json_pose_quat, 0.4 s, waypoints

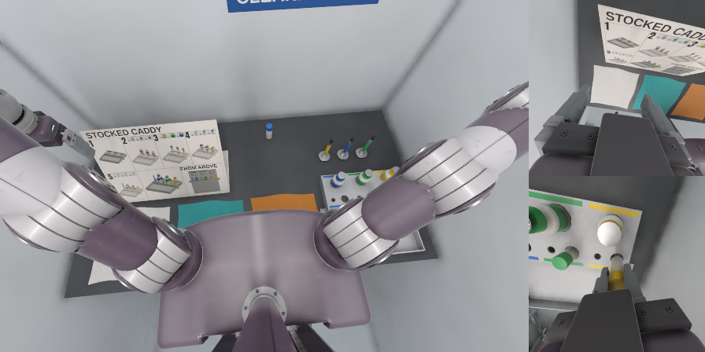R 240 -533 99, 0 0 -100, 34 -94 0, 26. L 336 462 342, 0 0 -100, 0 -100 0, 94. Base. Head -6 66. Camera 1 -6 855, 40 -4 -91, -10 -100 0
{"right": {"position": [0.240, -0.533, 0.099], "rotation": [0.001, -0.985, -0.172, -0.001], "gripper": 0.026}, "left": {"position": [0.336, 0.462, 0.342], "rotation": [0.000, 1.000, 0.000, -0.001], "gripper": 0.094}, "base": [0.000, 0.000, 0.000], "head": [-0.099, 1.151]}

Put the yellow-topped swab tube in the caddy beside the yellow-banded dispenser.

{"right": {"position": [0.239, -0.533, 0.089], "rotation": [0.002, -0.985, -0.171, 0.004], "gripper": 0.014}, "left": {"position": [0.336, 0.463, 0.342]}, "base": [0.001, 0.000, 0.000]}
